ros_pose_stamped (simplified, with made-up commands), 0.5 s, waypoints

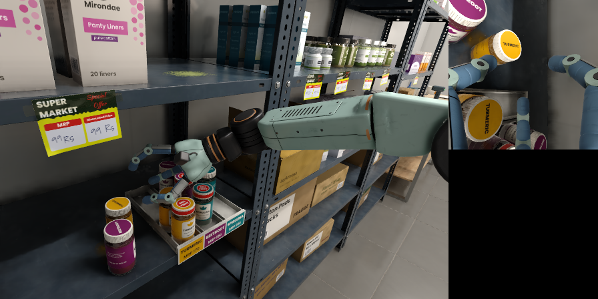R 576 250 997, 44 75 -49, 87 -22 44, 69, tips 0 -43 147, 36 21 146, -37 21 146. Base. Camera 104 416 1295, 72 -57 -40, -59 -80 8
pose: {position: {x: 0.5757, y: 0.2496, z: 0.9972}, orientation: {x: -0.612, y: -0.609, z: -0.487, w: 0.128}}
gripper: {position: 0.0690}
thumb: {thumb_x: 0.0000, thumb_y: -0.0430, thumb_z: 0.1466}
index: {index_x: 0.0360, index_y: 0.0210, index_z: 0.1462}
middle: {middle_x: -0.0371, middle_y: 0.0214, middle_z: 0.1464}
base: {forward: 0.0000, left: 0.0000, turn_left: 0.000}

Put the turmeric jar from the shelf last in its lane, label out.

pose: {position: {x: 0.5784, y: 0.3148, z: 0.9938}, orientation: {x: -0.426, y: -0.755, z: -0.429, w: 0.253}}
gripper: {position: 0.0694}
thumb: {thumb_x: 0.0000, thumb_y: -0.0439, thumb_z: 0.1463}
index: {index_x: 0.0363, index_y: 0.0211, index_z: 0.1462}
middle: {middle_x: -0.0371, middle_y: 0.0216, middle_z: 0.1466}
base: {forward: 0.0001, left: 0.0000, turn_left: 0.000}
